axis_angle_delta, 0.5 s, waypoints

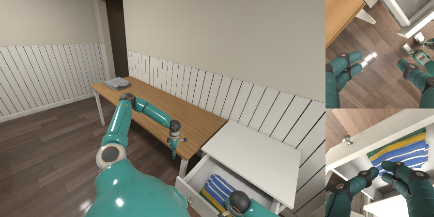R 375 -197 899, 34 -4 -94, 37 92 9, 4, tips 0 -10 145, 12 11 146, -12 10 146. L 416 225 941, 8 -1 -100, -70 -71 -5, 59, tips 0 39 145, 12 -38 147, -12 -38 147. Base. Camera -102 -140 1666, 62 58 -52, 70 -71 5

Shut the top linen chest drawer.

right position: -1.4 -0.1 -1.4; rotation: -0.32 -0.32 0.89 12.8; gripper: 0.0; thumb: 0.0 0.4 0.0; index: 0.0 -0.6 0.0; middle: 0.0 -0.6 0.1
left gripper: 6.0; thumb: 0.0 0.0 0.0; index: 0.0 0.0 0.0; middle: 0.0 0.0 0.0
base: 0.0 0.0 0.0
